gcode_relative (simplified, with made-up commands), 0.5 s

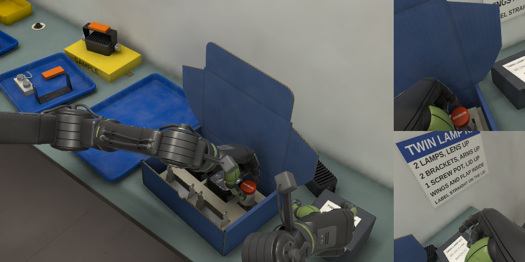R 645 -174 198, 43 72 -55, 86 -51 2, 46, tips 15 5 125, 15 88 125, 6 43 74, -10 40 66, -21 39 59. L 609 2 83, 25 -27 -93, -91 -39 -14, 16, tips 15 -25 124, 15 -67 125, 6 -45 63, -10 -42 56, -22 -42 51. Base. Camera 185 -591 913, 33 65 -68, 89 -45 1

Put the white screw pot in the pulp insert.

T1 G91 G1 X0.0 Y0.0 Z0.0 A0.0 B0.0 C0.0 S46.3
T2 G91 G1 X1.0 Y-0.6 Z-3.8 A0.2 B-0.1 C0.0 S1.3
